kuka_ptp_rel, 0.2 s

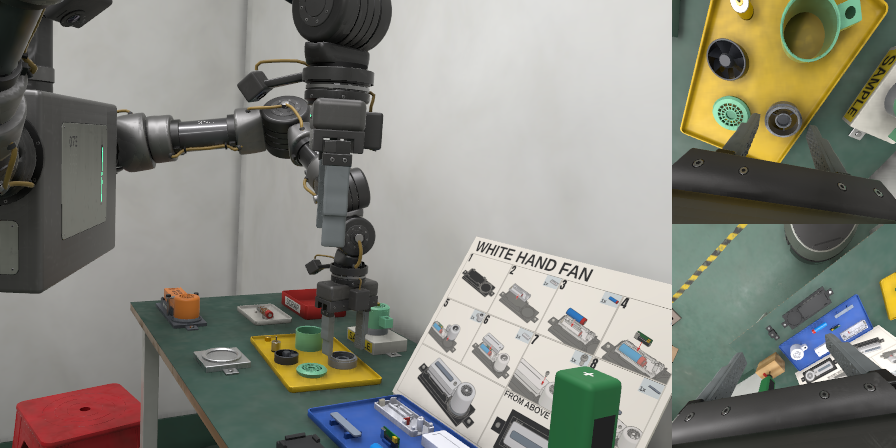R joints -34 141 42 97 -79 39 134, 496 -394 331, 0 0 -100, 0 100 0, 110. L joints 103 5 -126 83 -57 17 112, 569 98 42, 0 0 -100, 83 55 0, 65. Torso joints 685. Camera 455 -1014 414, 8 99 -13, 100 -7 6

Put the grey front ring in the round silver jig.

L: PTP_REL {A1 -1.07, A2 -0.21, A3 -0.27, A4 -0.68, A5 0.41, A6 -0.61, A7 -0.53}
